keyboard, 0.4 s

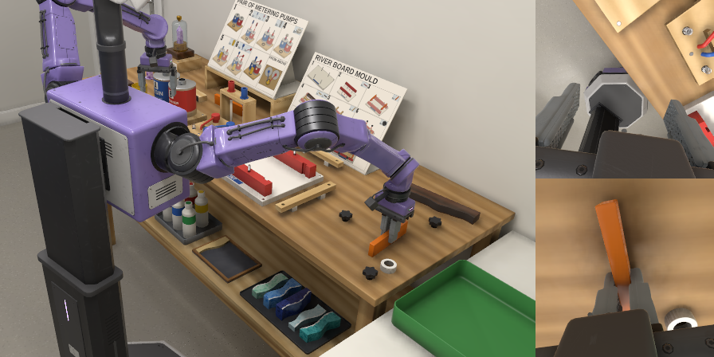R 360 929 1285, 1 100 0, 72 -1 -70, 14. L -336 772 1845, 0 100 0, 99 0 -12, 94. Base. Camera 958, 2 51 86, 100 -4 0

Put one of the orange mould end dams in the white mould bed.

R> a28 r31 w28 x14
